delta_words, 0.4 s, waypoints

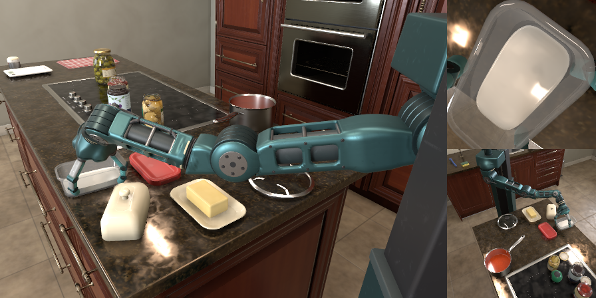R -320 443 703, -24 94 25, 53 35 -77, 114, tips 0 -71 152, 55 32 153, -54 31 153. Camera 478, 1 46 89, 100 -2 0

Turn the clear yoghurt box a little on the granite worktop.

R right 2 ccw 1 open 2t500501500i501500500m498501500
